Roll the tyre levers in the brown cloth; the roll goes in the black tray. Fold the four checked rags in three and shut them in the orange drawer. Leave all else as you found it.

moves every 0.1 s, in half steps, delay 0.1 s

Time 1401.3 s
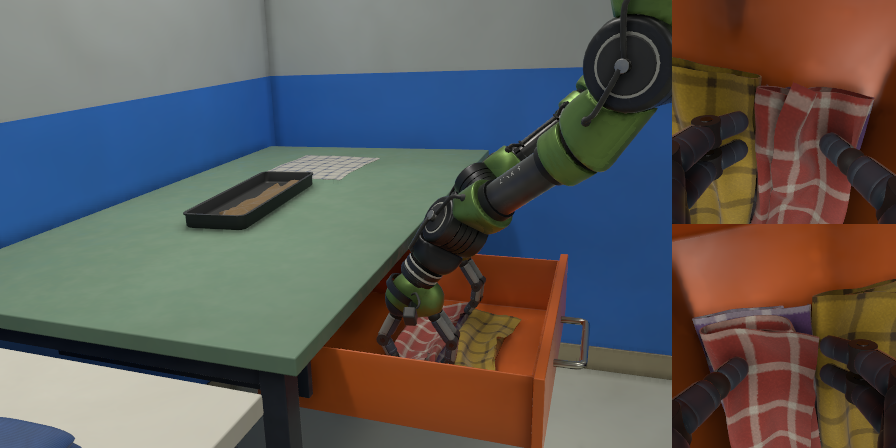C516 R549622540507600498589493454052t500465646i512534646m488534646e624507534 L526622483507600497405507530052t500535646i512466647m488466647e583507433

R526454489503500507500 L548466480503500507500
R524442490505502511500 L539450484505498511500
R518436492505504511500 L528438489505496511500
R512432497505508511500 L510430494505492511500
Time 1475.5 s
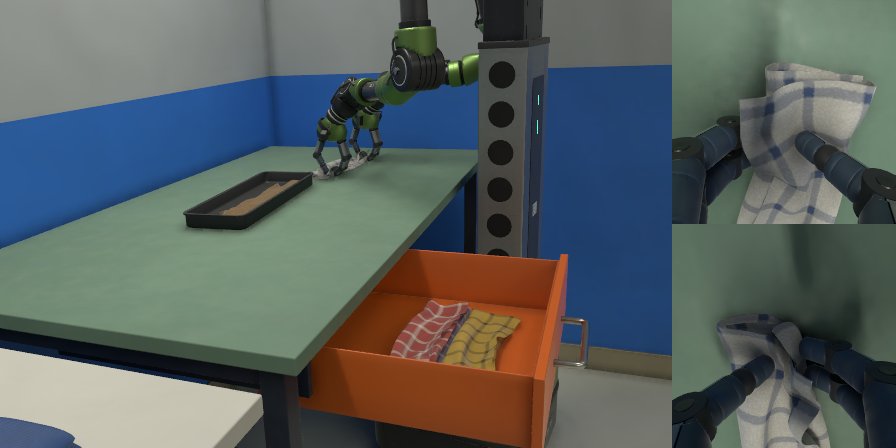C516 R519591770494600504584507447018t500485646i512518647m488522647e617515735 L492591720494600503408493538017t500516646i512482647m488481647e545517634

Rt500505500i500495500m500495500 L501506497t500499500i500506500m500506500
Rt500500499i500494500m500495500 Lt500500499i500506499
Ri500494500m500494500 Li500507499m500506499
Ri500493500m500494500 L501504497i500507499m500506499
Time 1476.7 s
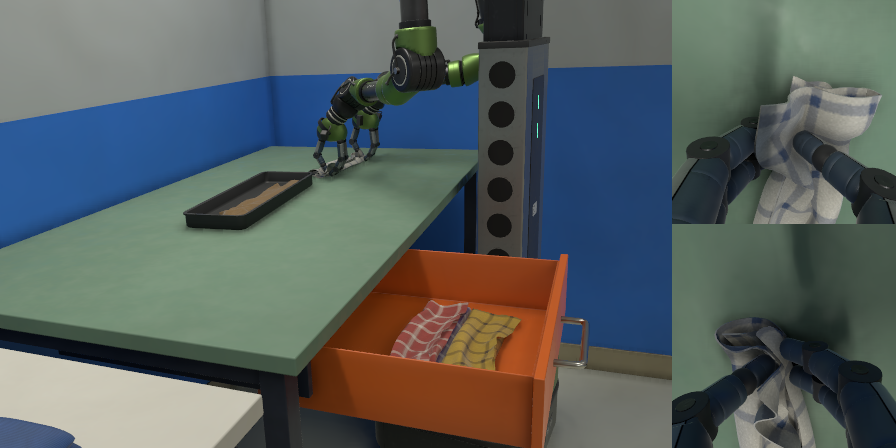C516 R519591770494600504584507447005t500485646i512505648m488510648e617515735 L492591720494600503408493538003t500515646i512496647m488494648e545517634

Ri500497499m500497499 L499506498t500486495i500511495m500511495
Rt500508497i500492497m500493497 Lt500483492i500513493m500514493
Rt500514494i500488495m500489495 Lt500485493
R503504501t500518492i500485493m500486493
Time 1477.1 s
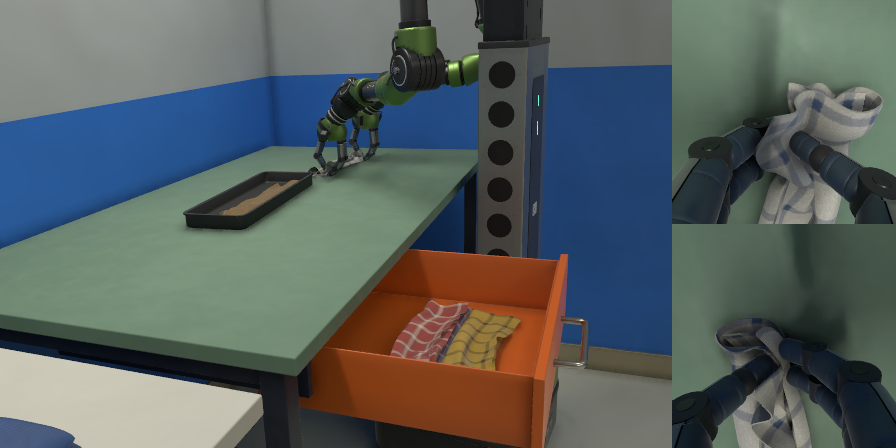C516 R519591770494600504584507447003t500485646i512503647m488507647e617515735 L492591720494600503408493538000t500512644i512498647m488497646e545517634

R503504501
Ri500486493
R501506502 L499504498
hold
R499506503 L499506498
hold
R499504503 L497504499
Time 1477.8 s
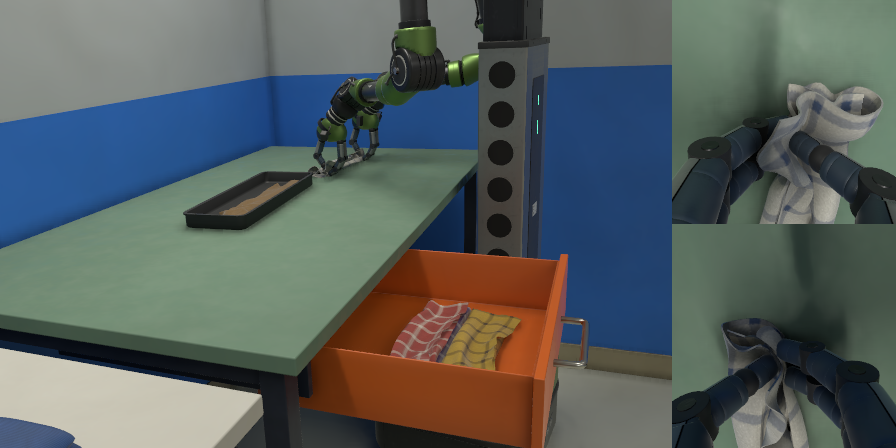C516 R519591770494600504584507447000t500487645i512503647m488506646e617515735 L492591720494600503408493538000t500512644i512498646m488497646e545517634

R499506503
hold
R499506503 L497506499
R499506503
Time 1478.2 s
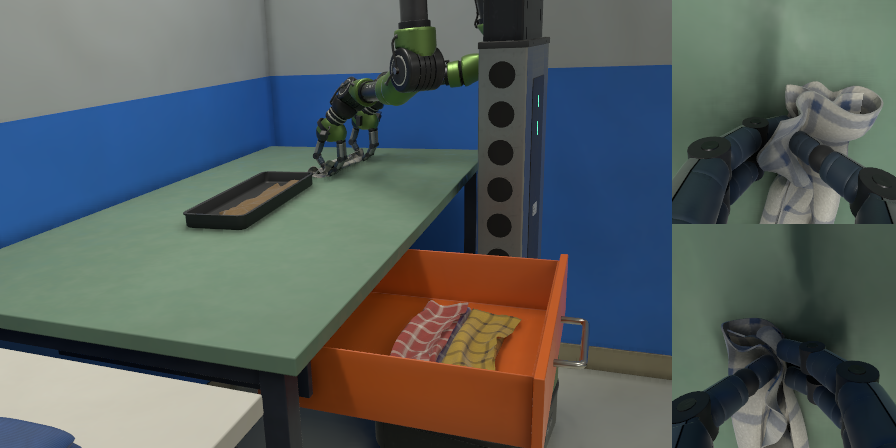C516 R518591770494600504584507447000t500487645i512503647m488506646e617515735 L492591720494600503408493538000t500512644i512498646m488497646e545517635

hold
R499506503 L498504497t500486494
R499506503 L496504497
R499506503
R499506503
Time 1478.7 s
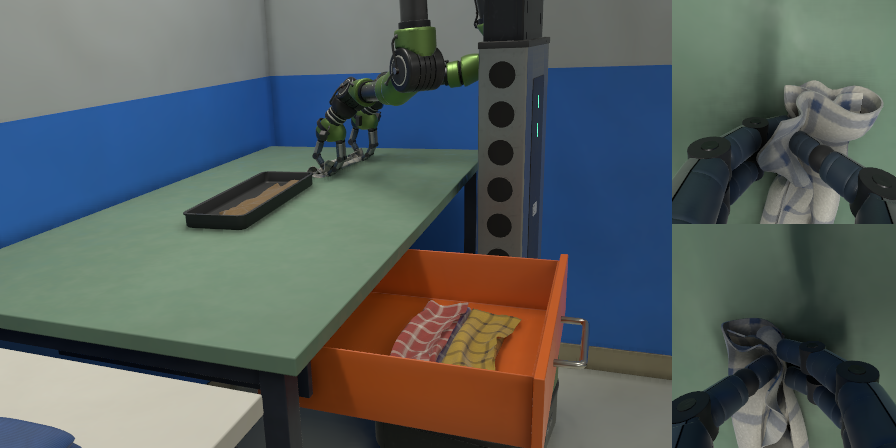C516 R518591771494600504584507447000t500487645i512503647m488506646e616515735 L491591720494600503408493538000t500512644i512498646m488497646e545517635

R499506503 L499506498
L499506498
R499506503 L497506499
hold
R499506503
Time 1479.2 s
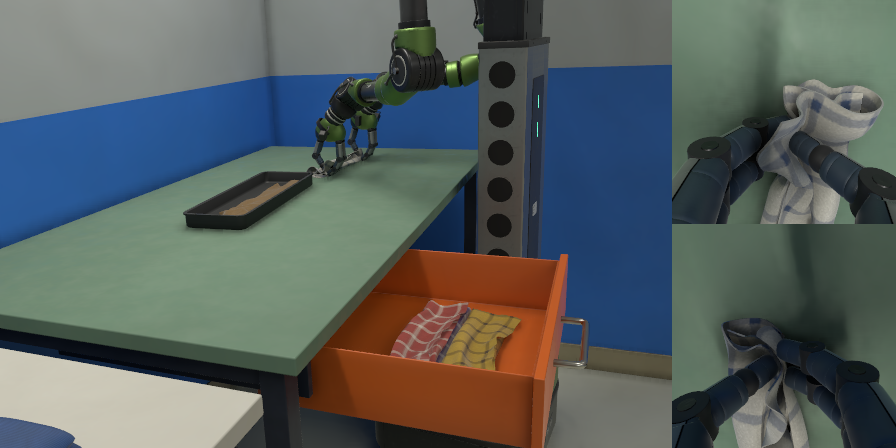C516 R518591771494600504584507447000t500487645i512503647m488506646e616515735 L491591720494600503408493538000t500512644i512498646m488497646e545517635

R499506503 L496504497
hold
hold
R501506502 L499506498
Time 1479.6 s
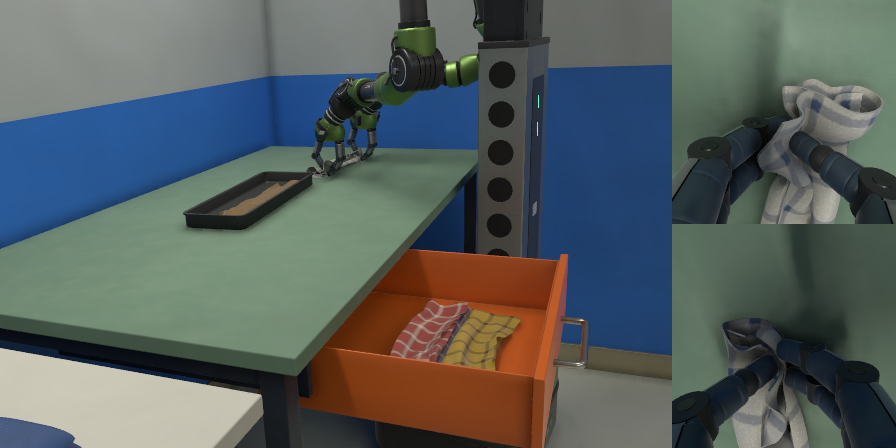C516 R517591771494600504584507447000t500487645i512503647m488506646e615515735 L490591720494600503408493538000t500512644i512498646m488497646e545517636

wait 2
R501500502500500500500 L499500498498500501500
R501494502501500502500 L499492498500500504500
R501480502501500506500 L499478498502500508500
R501464502502500512500 L501464497504500511500
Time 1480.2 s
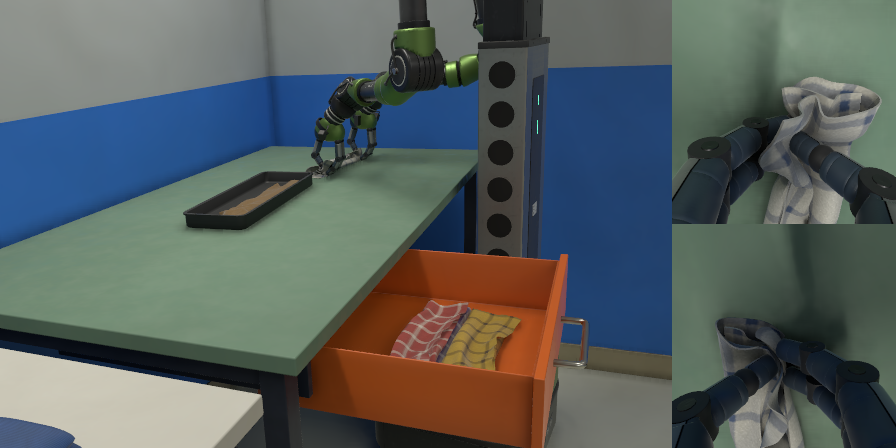C516 R517591771493600504584508447000t500487645i512503647m488505646e615515735 L490590721493600503408492538000t500512644i512498646m488497646e545518636

R502448499504500516500 L501450497506500515500
R502440499506500519500 L501440497509500520500
R503440498507500521500 L501440497509500520500
R502444499507500521500 L502446499507500521500
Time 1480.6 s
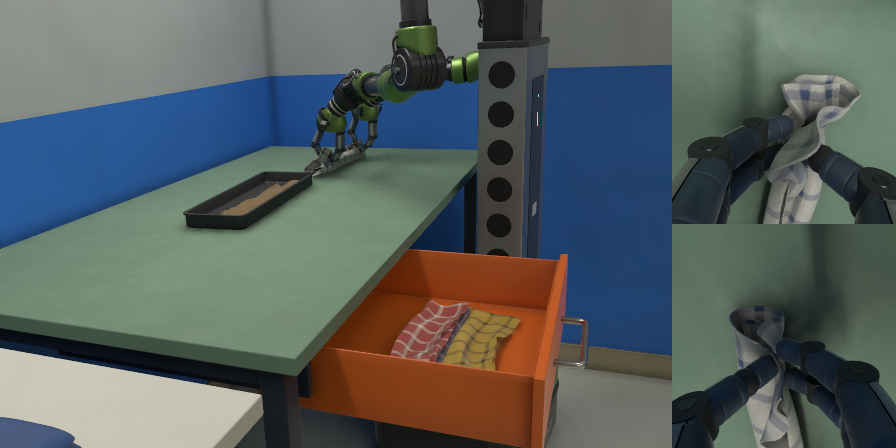C516 R517583771485599507583517447000t500488645i512503647m488505646e620514734 L490582720484598506409483537000t500512644i512498646m488497646e546517632

R502458499507502517500 L502458499506500515500
R500470500 L502472499504500511500
R500484500503500505500
L500492500
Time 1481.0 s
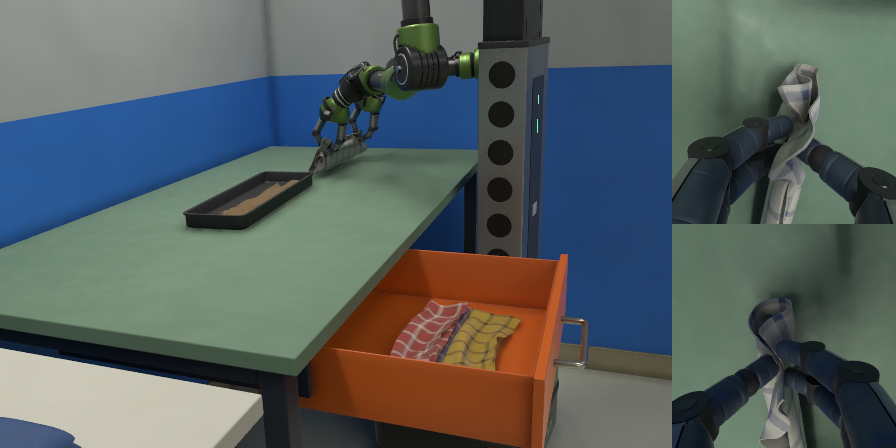C516 R517576772476597510581526447000t500488645i512503647m488505646e626512732 L490576720475596510411474537000t500512644i512498646m488497646e546516628

R500498500501500502500
hold
hold
hold
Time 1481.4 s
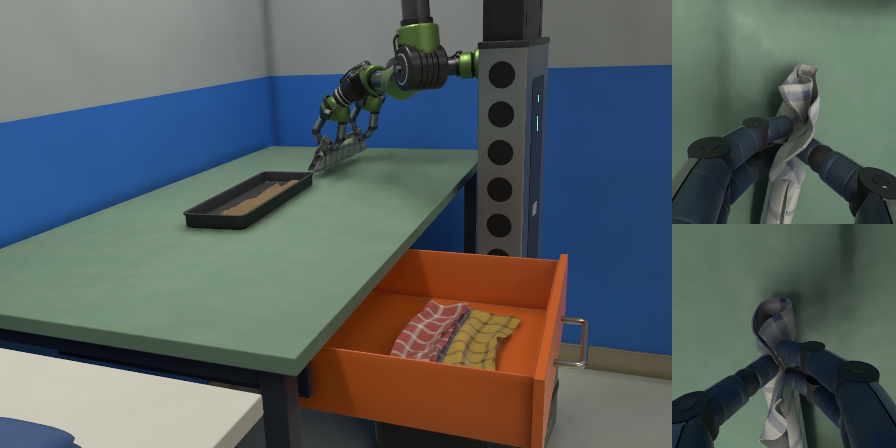C516 R516575772475596510581527448000t500488645i512503647m488505646e626512732 L490575721475596510411473537000t500512644i512498646m488497646e546516627

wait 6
R502494499 L502494499
R502488499 L502490499
R502478499 L502480499
R502472499 L501472497
R501472497 L501472497
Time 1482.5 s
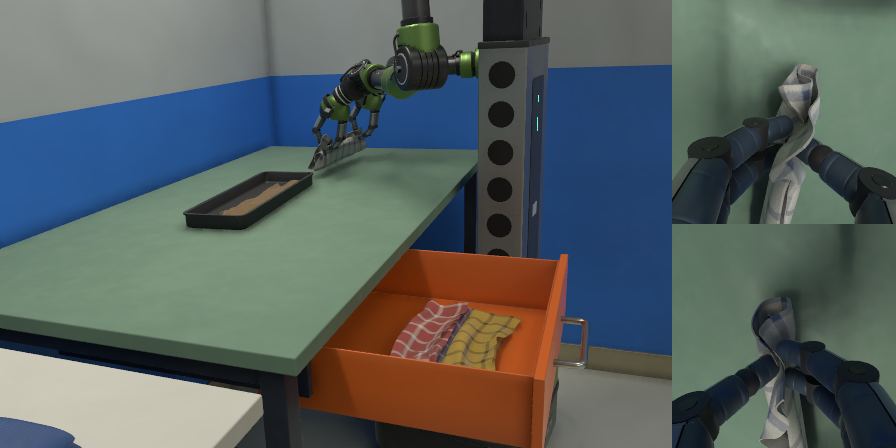C516 R517574772475596510581527448000t500488645i512503647m488505646e626512732 L490574721475596510411473537000t500512644i512498646m488497646e546516627

R501478497 L499476498
hold
R500494500
hold
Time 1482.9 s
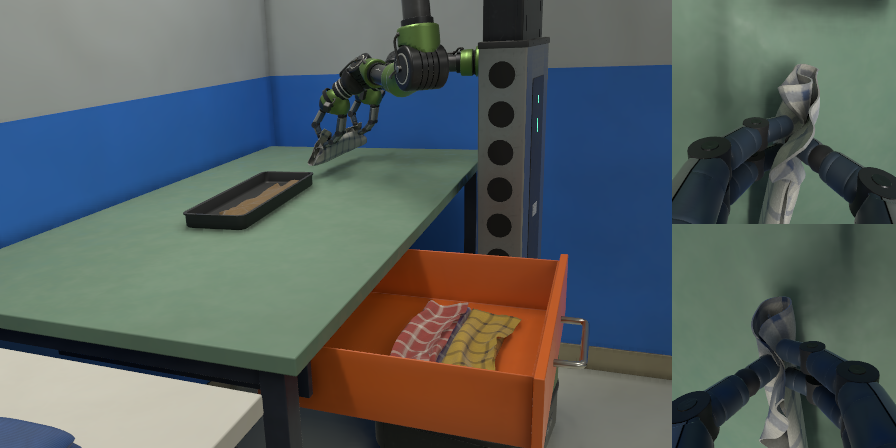C516 R517570771475596510581527448000t500488645i512503647m488505646e627511732 L490570720475596510411473537000t500512644i512498646m488497646e547516627

hold
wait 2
R502498499
B497501500
B491505501
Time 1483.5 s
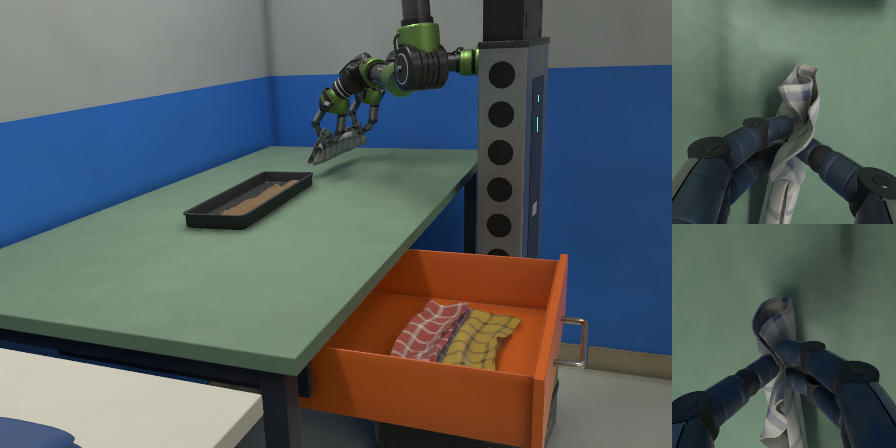C516 R517570772475596510581527448000t500488645i512503647m488505646e627511732 L490570721475596510411473537000t500512644i512498646m488497646e547516627

B481510502
B472515503
B464520504
B457524505
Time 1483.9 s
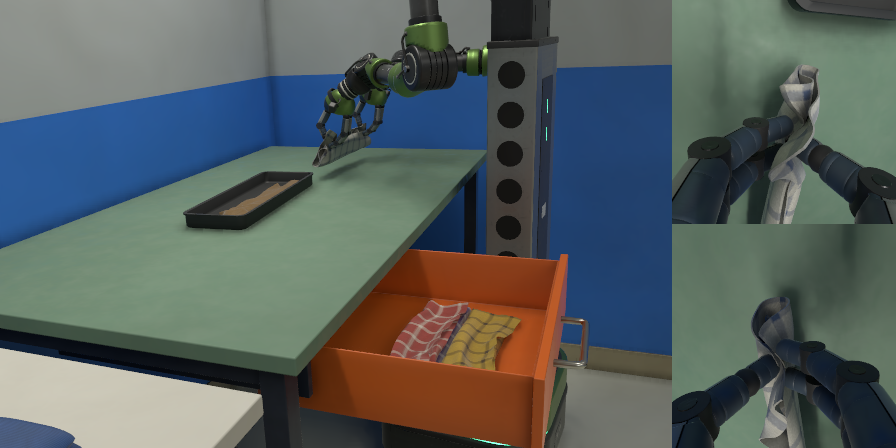C516 R521570763475596510581526448000t500488645i512503647m488505646e631511726 L495570712475596509411473536000t500512644i512498646m488497646e551516620

B451527506
B446529506
B443531506
B440532506
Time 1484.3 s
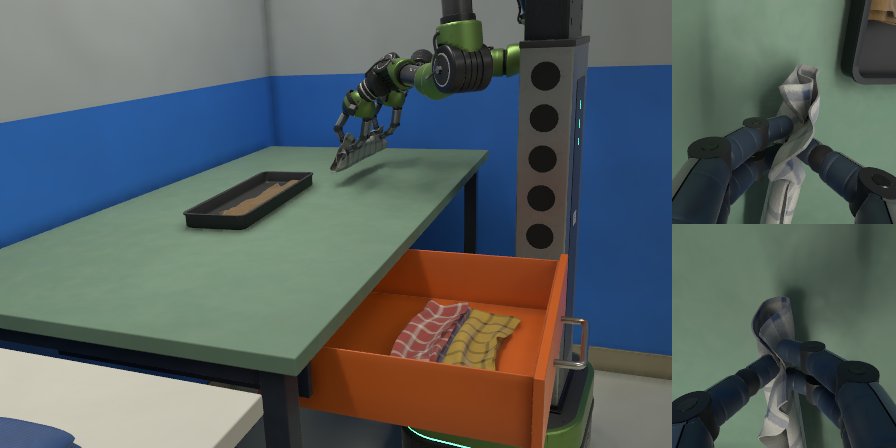C516 R533570741475596510582526450000t500488645i512503647m488505646e643511707 L507570690475596509410473535000t500512644i512498646m488497646e565516600

B438533507
B437533507
B439533507
B441532507
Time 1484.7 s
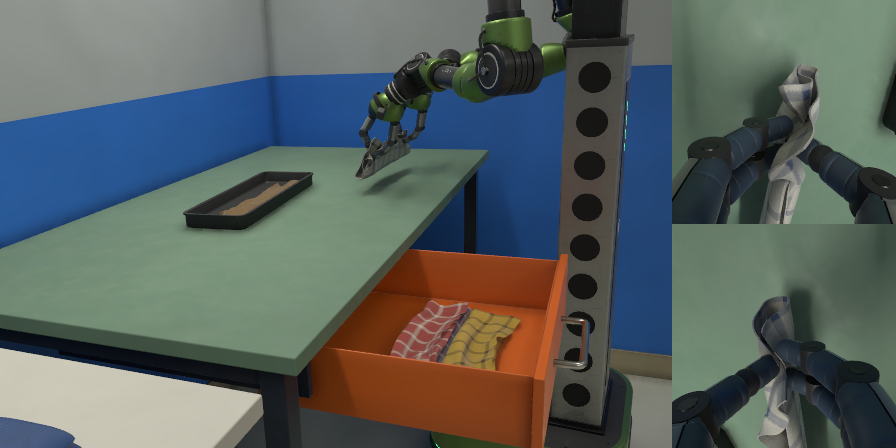C516 R549570715475596509583527451000t500488645i512503647m488505646e659511684 L524570663474596509409473533000t500512644i512498646m488497646e583516575

B445530506
B450527505
B456524505
B463520504
